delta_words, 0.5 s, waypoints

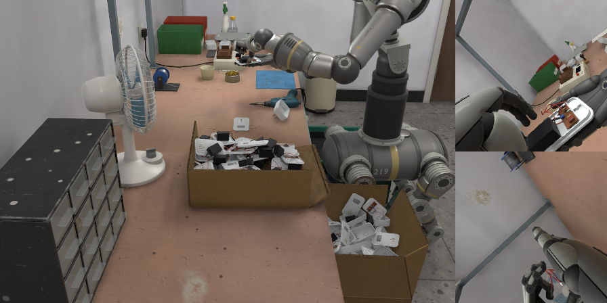R 90 550 1884, -51 -83 -23, -81 55 -22, 25, tips 47 87 62, 22 121 81, 3 129 85, -15 122 82, -33 103 72. L 64 581 1832, -20 90 40, 39 44 -81, 44, tips 12 -11 105, 19 -68 105, 5 -68 105, -8 -34 55, -18 -33 50. Camera 1533, 0 48 88, 100 1 0

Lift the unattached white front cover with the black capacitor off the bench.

R right 0 close 1t499501500i500500500m500499501r500500500l500500500 L right 6 up 57 near 6 tipnear 15 cw 11 tipright 6 open 17t500508500i500492500m500492500r500501499l500500500
